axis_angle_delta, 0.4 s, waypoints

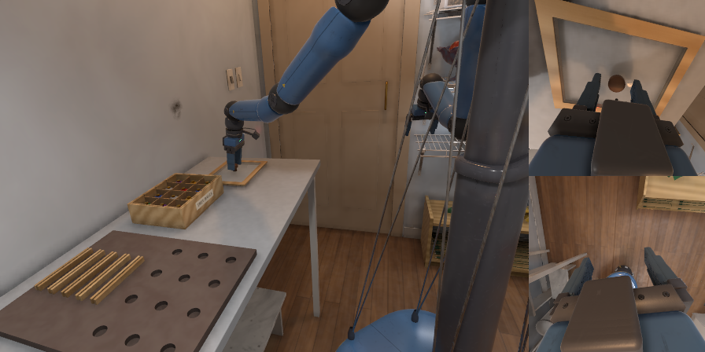R 412 -431 81, 29 -19 -94, -54 -84 0, 94. L 689 323 42, 10 9 -99, 68 -73 0, 56. Base. Camera -489 751 477, 84 -40 -37, -46 -88 -9

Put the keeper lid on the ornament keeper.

right position: 0.0 0.0 0.0
left position: 0.0 0.0 -0.5; rotation: 0.39 -0.92 0.10 0.1
base: 0.0 0.0 0.0
